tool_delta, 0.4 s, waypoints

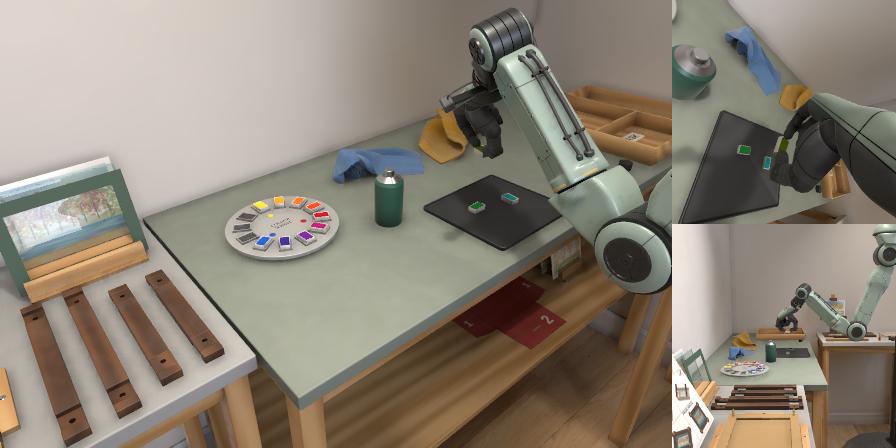R 261 397 875, 34 94 4, -23 4 97, 12, tips 23 34 129, 24 77 131, 8 53 81, -13 50 72. Base. Camera 530, -2 53 85, 100 5 0

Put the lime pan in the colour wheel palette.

R623531431490500470497t500502499i500497499m500500500r500500500
